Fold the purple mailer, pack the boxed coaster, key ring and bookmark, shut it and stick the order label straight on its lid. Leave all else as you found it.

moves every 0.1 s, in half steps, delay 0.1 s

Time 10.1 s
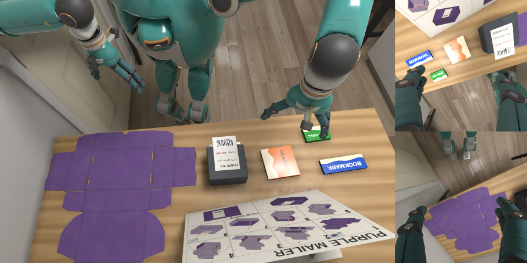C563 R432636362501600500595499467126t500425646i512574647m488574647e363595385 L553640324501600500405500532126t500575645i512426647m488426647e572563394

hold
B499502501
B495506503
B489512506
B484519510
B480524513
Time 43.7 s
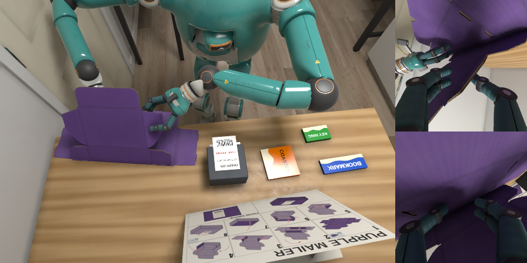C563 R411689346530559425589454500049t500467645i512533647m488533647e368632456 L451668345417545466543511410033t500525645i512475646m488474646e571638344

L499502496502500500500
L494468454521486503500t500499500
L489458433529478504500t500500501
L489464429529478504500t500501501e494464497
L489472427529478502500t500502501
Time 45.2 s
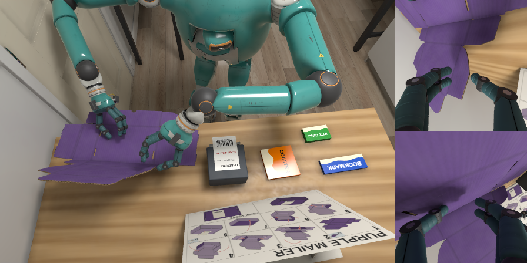C563 R411689346530559425589454500049t500467645i512533647m488533647e368632456 L458663308434561456575548455035t500527646i512475646m488474646e570631344

hold
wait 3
L498502498
hold
hold
L512540519496498499500e512514502
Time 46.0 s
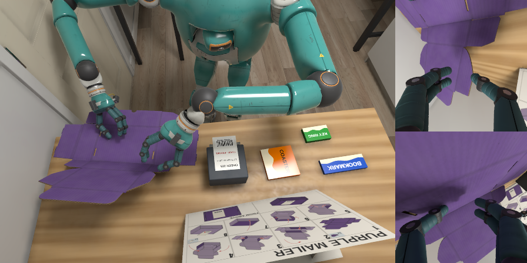C563 R411689346530559425589454500049t500467645i512533647m488533647e368632456 L458663308434561455575548455035t500527646i512475646m488474646e570631344

L525578539489498495500
L529590541487498496500
L524584527490498497500
L509574491494498499500
L491560461
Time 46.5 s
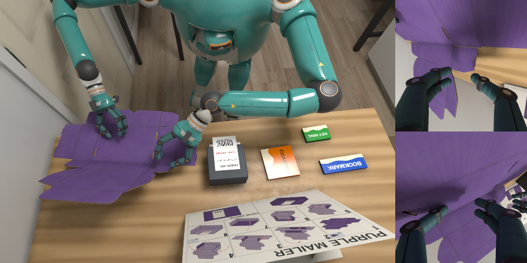C563 R411689346530559425589454500049t500467645i512533647m488533647e368632456 L464682316437559449577542453035t500527646i512475646m488474646e575641345

Rt500488502 L470538468
L457514494502500500500
L463484529510500499500
L475462556518498496500
L466458565523498493500e459460491
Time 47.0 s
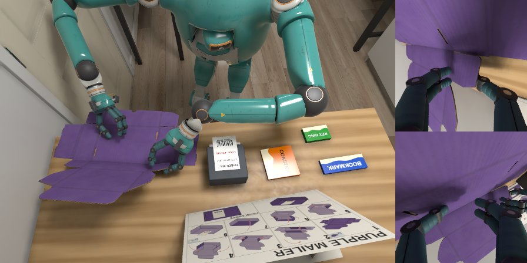C563 R411689346530559425589454500048t500468645i512533647m488533647e368632456 L457686315438561451578544455036t500527646i512475646m488474646e568646345

L449470559527498492500t500499500e439464494
L431488543527498492500e423480500
L421506528528496494500e410490506
L418522505527488492500t500498499e403500515
L423534484525480493500e400508523
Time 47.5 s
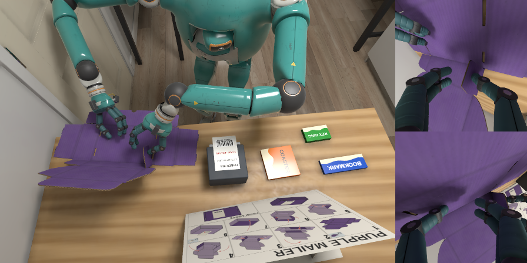C563 R411689346530559425589454500048t500467645i512533647m488533647e368632456 L441682327443575466582548470036t500528646i512475646m488474646e551639345

L440534472519480493500
Rt500487501 L464526472514486496500t500499500
L497500490502498500500
L524476511490510503500
L546460510483516506500
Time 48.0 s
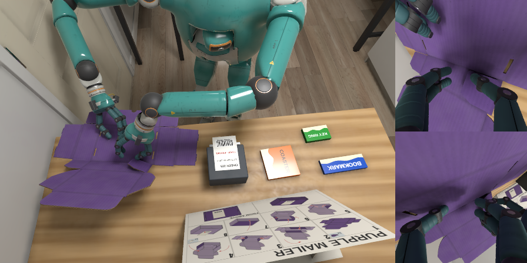C563 R411689346530559425589454500048t500468645i512533647m488533647e368632456 L431686324450581469586548483034t500526645i512475646m488474646e534640349

L558452498479518507500
L562452482479514507500
L557458472482508504500t500501500
L536476479488504502500
L511492491496502501500
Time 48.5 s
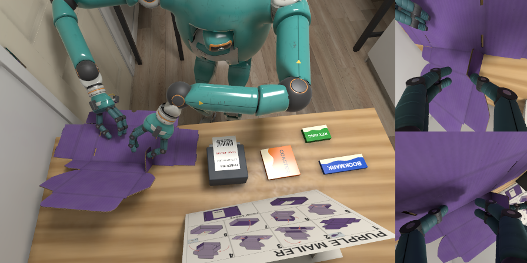C563 R411689346530559425589454500049t500467645i512533647m488533647e368632456 L446674321442572462581547465034t500526645i512475646m488474646e554636344

hold
hold
hold
R498496502 L528486533504496501500e530488498
R498474498510500497500t500496502i500497500m500497500 L555476565508492503500t500502500i500498500m500498500e550484498
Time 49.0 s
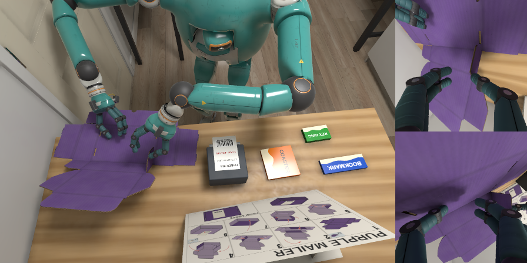C563 R411689346530559425589454500049t500467645i512533647m488533647e368632456 L448673322441572462581547465035t500527645i512475646m488474646e556636344

R496470488522494497500t500504500m500496500e501494480 L541492583519478508500e526504499
R497480480532488498500t500518497i500492498m500491498e505520459 L510520593534464514500e486528502
R499486478538484495500t500523494i500487497m500487497 L492532596541458517500e467546506
R499486476540482495500t500504500i500496500m500496500 L490532596541458517500t500503500i500497500m500497500
R501488478538482497500t500500501m500499501 L494534596540458515500i500497500
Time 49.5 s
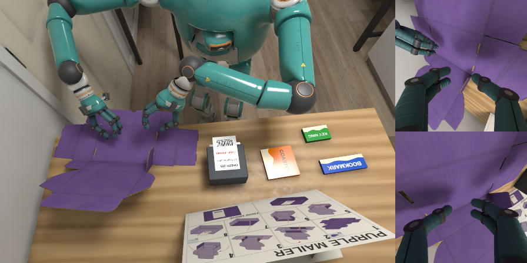C563 R410684342538575446588452496028t500478643i512524645m488523645e369633448 L453675346443574464579561501039t500528645i512473646m488473647e558639344

R501490478538484499500t500502501i500498501m500497501 L490532594540458515500t500504500i500496500m500496500
R499492476540484499500t500500501i500500501m500500501 L469536589541458517500t500504500i500496500m500496500
R499500474538484499500t500507499i500494499m500494499 L450542577539458517500
R499522474536484499500t500498501i500500501m500501500 L451548559532464514500
R501542474534486498500 L463552543523476509500e462548531
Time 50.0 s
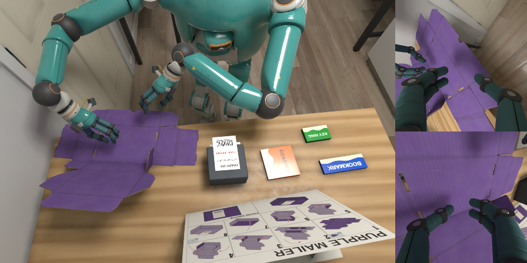C563 R411682336546587482588453494026t500479644i512522646m488521646e376638424 L445685369444577470558562552049t500534645i512468647m488468647e542657351

R502540484522492499500 L479560521513488504500e489538522
R501530494 L492560503e508532513
R498522500500500502500 L500538500e511520507
R498524502 Le506508501
R500528500
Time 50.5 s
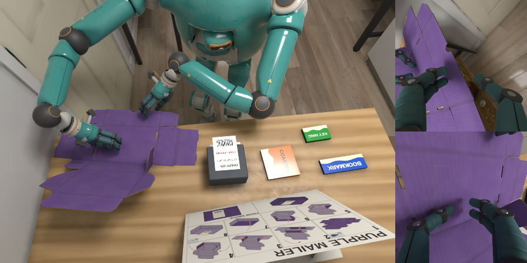C563 R411690334547588496588453493027t500478644i512523647m488522646e384641411 L441697373444578471552560561049t500534645i512468646m488467647e539667356

R502532502t500496502
R504530501t500493504
Rt500489505
Rt500486506
R508522501t500483507
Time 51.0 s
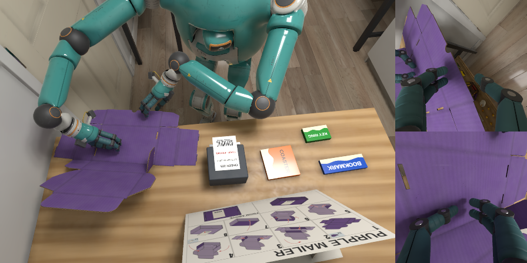C563 R410692334546589495588454492020t500486641i512523647m488522646e384642411 L441697374444578471552560561049t500534645i512468646m488467647e539667356

Rt500481507
Rt500479507
Rt500477506 L499500496
Rt500476506
Rt500475506
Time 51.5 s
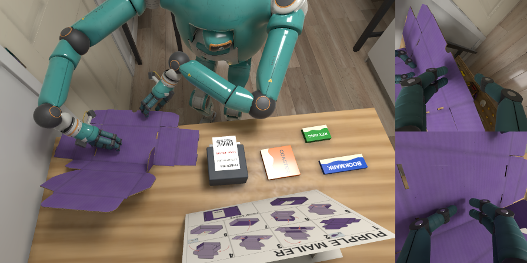C563 R411692334546589495588454493022t500484643i512523647m488522646e384642411 L442697373444578471552560561049t500534645i512467646m488467647e539667356

Rt500474506
Rt500473506
Rt500471506
Rt500471505 L496500488
Rt500471505 L497498474
Rt500470505 L495498464
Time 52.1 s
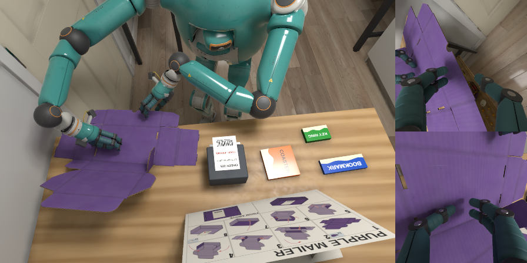C563 R411691334546589495588454493025t500481644i512523647m488522646e384642411 L442697373444578471552560561049t500534645i512467646m488467647e539666356

L495500460
L496490470504496501500t500498500i500501500m500501500
L500470484506492503500t500492499i500506499m500506499
Rt500470504 L502458488510488503500t500484497i500510498m500510498
L502456484512486502500t500476494i500516496m500516496e497478490
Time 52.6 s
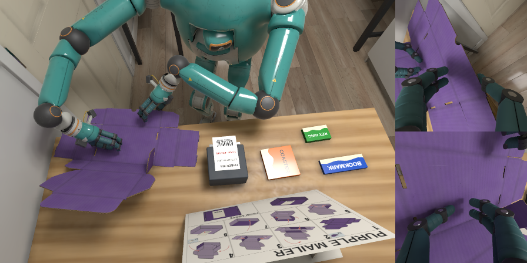C563 R412691333546589495588454493026t500480644i512523647m488522646e384642411 L442693366444578472549558565048t500535645i512470646m488470646e541665355

L501458480512486502500t500480494i500511497m500511497
L501464474512486502500t500482494i500510497m500510497
L498470470510490503500t500493498i500502500m500502500
L498474466508492501500t500494498i500501500m500501500
L496478454508494499500t500491498i500506500m500506500
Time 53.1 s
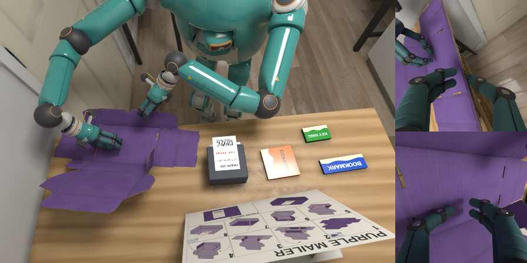C563 R412691333546588495588453493027t500479644i512523647m488522646e384642411 L442684361445580475539551576018t500518642i512484643m488484643e541661353

L493484434508496497500t500489497i500506500m500506500
L492498422506496497500t500490498i500505500m500505500
L492520420505496495500t500508504i500491504m500491504
L491538431501502490500t500512505
L489550445496508484500t500513504
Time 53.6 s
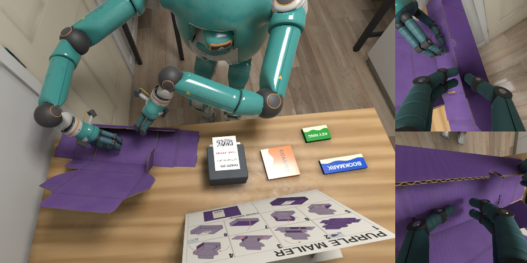C563 R412691333546588495588453493027t500479644i512523647m488522646e384642411 L441683344449583478538545581015t500517643i512485645m488485645e542658351

L495534476t500510503
L502508502500496502500t500508503
L508488531501492510500e518508498
Rt500472504 L508480561497494510500t500508503
Rt500472504 L507488572499492506500
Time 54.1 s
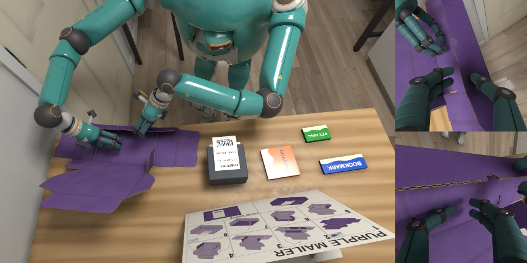C563 R412691333546588495588453493027t500478644i512523647m488522646e384642411 L441682346449583477538546580032t500528647i512479647m488479647e541657351

L505506566508482503500t500501500
L502514548514474500500t500496499
L501514526518470498500t500494498
Rt500472505 L500512512518470498500t500494498
L499510506518472500500
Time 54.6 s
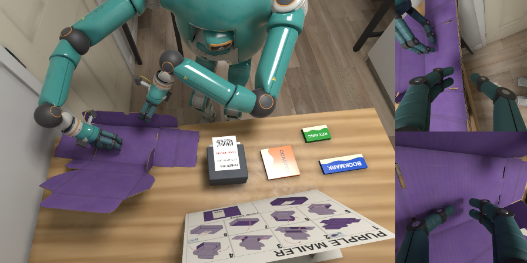C563 R412691333546588495588453493027t500479643i512523647m488522646e384642411 L443683360452584475519538590030t500526646i512479647m488478647e538661354

L499508504514478500500
hold
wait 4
L498504496
Rt500473505
L498504496
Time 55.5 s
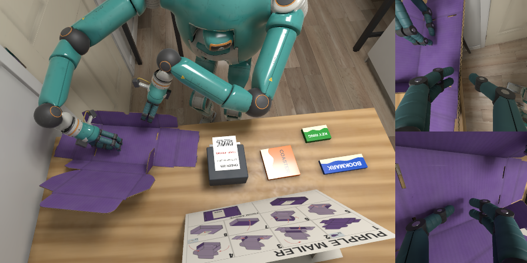C563 R412691333546588495588453493027t500479643i512523647m488522646e384642411 L443684361455586475508531595028t500523645i512479647m488478647e535663356

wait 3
R493532505 L494502497 B499499502
R489532507502502500500t500473506 L492502497502502500500 B498498505
R483532508502504500500 L488502500502504500500 B497498508
R479532511504506498500 L486502500500506500500 B496497510
R477534511504506498500t500472505 L484502498500506500500 B495496513
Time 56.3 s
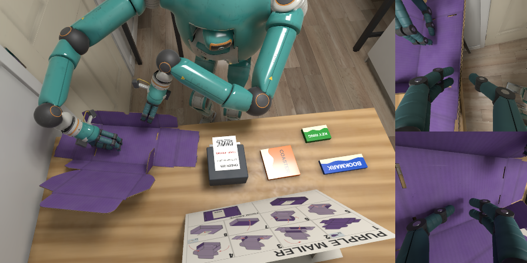C563 R412691333546589495588454493026t500480644i512523647m488522646e384642411 L443684361455586476508531595028t500523645i512479647m488478647e535663357

R474534514502506500500 L480502499500506500500 B494496515
R472534514502508500500 L478502499500506500500 B493495517
R470534514504508499500 L478502499500508500500 B492495518
R466534517504508499500 L476502499500508500500 B492494520
R464534517504510499500 L476502499500508500500e486486500 B491494521
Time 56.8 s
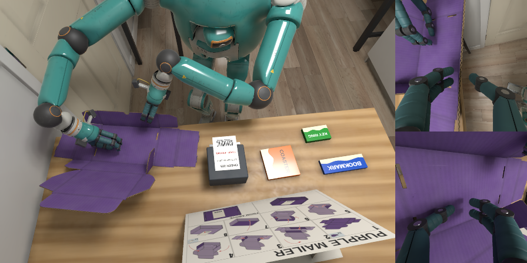C563 R412691333547588495588453493026t500480644i512523647m488522646e383641411 L443684361455586476508531595028t500523645i512479647m488478647e537662363

R464534519504510499500 L474502499500510500500 B491493522
R462534519502510500500t500471504 L474500499500510500500 B491493522
R460534519504510499500 L472502500500508500500 B491493523
R460534519504510499500 L472502500500508500500 B491493523
R460532521504510499500e481500527 L474502499502510500500 B491493523
